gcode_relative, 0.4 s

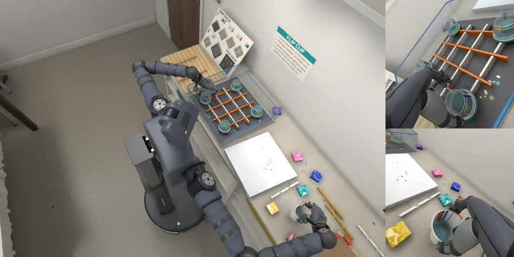R 457 -530 118, -10 24 -96, 92 38 0, 61, tips 15 7 124, 24 84 125, 6 83 125, -10 41 57, -22 41 52. L 413 321 85, -2 4 -100, -91 42 4, 75, tips 15 1 125, 24 -90 126, 6 -89 126, -10 -41 61, -22 -40 55. Base. Camera -96 -465 1274, 23 44 -87, 89 -46 0

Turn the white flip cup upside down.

T1 G91 G1 X0.0 Y0.0 Z2.2 A0.0 B0.0 C0.0 S46.7
T1 M100 (ring) 0.2 1.0 -0.9
T1 M100 (little) -0.5 1.3 -1.2
T2 G91 G1 X0.1 Y-0.1 Z13.1 A0.0 B0.0 C0.0 S72.1
T2 M100 (thumb) 0.0 -1.4 0.0
T2 M100 (ring) 0.1 0.6 2.5
T2 M100 (little) 0.4 0.7 2.8
